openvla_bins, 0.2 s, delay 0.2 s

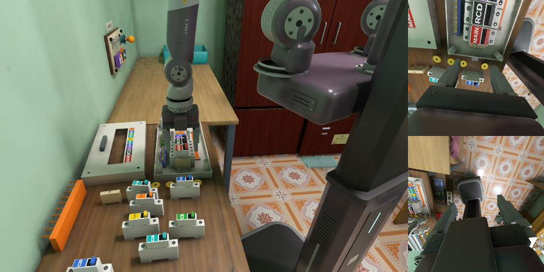R 334 -415 953, -2 86 52, 89 -22 40, 94. L -63 30 688, -1 85 53, 100 -4 8, 68. Base. Camera 502, 2 -86 -52

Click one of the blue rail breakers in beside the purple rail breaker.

128 128 128 128 128 128 255 131 140 114 129 130 129 185 128 128 128
